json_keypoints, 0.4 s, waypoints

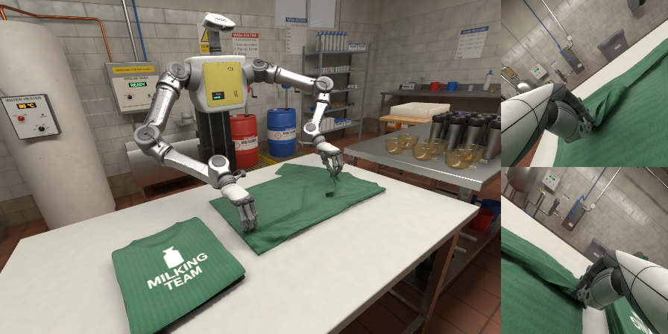R 761 -244 866, 37 0 -93, 93 1 37, 0, tips 18 45 133, 25 59 135, 7 57 135, -11 53 131. L 660 258 880, 31 0 -95, -95 -1 -31, 0, tips 18 -46 133, 25 -61 135, 7 -59 136, -11 -55 131. Base. Camera 1292 -520 1308, -81 45 -37, 51 86 -7
{"right": {"points": [716.4, -244.0, 977.6, 751.7, -244.0, 862.5, 770.3, -243.9, 869.9], "thumb": [17.8, 45.4, 133.0], "index": [25.2, 58.5, 135.4], "middle": [6.5, 57.3, 134.8], "ring": [-11.1, 52.7, 131.4]}, "left": {"points": [622.9, 257.7, 993.9, 650.5, 257.9, 876.7, 669.5, 258.0, 882.9], "thumb": [18.0, -46.5, 132.5], "index": [25.4, -61.0, 135.3], "middle": [6.7, -59.0, 135.6], "ring": [-11.0, -54.6, 131.0]}, "base": [0.0, 0.0, 0.000]}

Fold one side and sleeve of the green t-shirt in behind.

{"right": {"points": [716.0, -244.2, 977.3, 751.2, -244.3, 862.2, 769.8, -244.1, 869.6], "thumb": [18.9, 57.7, 128.7], "index": [23.0, 48.1, 131.4], "middle": [6.2, 54.5, 133.1], "ring": [-11.1, 53.2, 131.4]}, "left": {"points": [620.9, 256.9, 992.2, 648.2, 257.0, 874.9, 667.3, 257.1, 881.1], "thumb": [19.1, -59.2, 127.8], "index": [23.4, -50.9, 131.5], "middle": [6.5, -54.0, 133.3]}, "base": [-0.1, 0.0, 0.000]}
